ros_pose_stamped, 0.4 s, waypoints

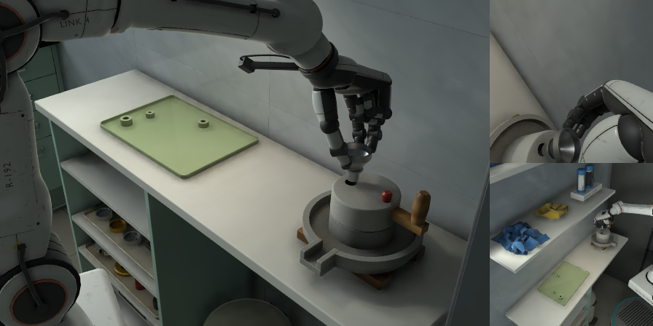R 634 62 202, 15 -30 -94, 88 47 -1, 50, tips 22 31 176, 34 103 178, 8 102 178, -15 61 79, -31 59 72. Camera 92 -652 728, 35 77 -53, 91 -42 0
pose: {position: {x: 0.6339, y: 0.0617, z: 0.2024}, orientation: {x: 0.506, y: 0.845, z: -0.093, w: 0.143}}
gripper: {position: 0.0499}
thumb: {thumb_x: 0.0219, thumb_y: 0.0310, thumb_z: 0.1764}
index: {index_x: 0.0335, index_y: 0.1026, index_z: 0.1781}
middle: {middle_x: 0.0084, middle_y: 0.1019, middle_z: 0.1778}
ring: {ring_x: -0.0145, ring_y: 0.0608, ring_z: 0.0791}
little: {little_x: -0.0313, little_y: 0.0592, little_z: 0.0718}

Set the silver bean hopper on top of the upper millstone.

pose: {position: {x: 0.6311, y: 0.0615, z: 0.1948}, orientation: {x: 0.509, y: 0.844, z: -0.075, w: 0.151}}
gripper: {position: 0.0353}
thumb: {thumb_x: 0.0224, thumb_y: 0.0467, thumb_z: 0.1734}
index: {index_x: 0.0325, index_y: 0.0943, index_z: 0.1759}
middle: {middle_x: 0.0084, middle_y: 0.0948, middle_z: 0.1754}
ring: {ring_x: -0.0140, ring_y: 0.0605, ring_z: 0.0795}
little: {little_x: -0.0307, little_y: 0.0591, little_z: 0.0718}
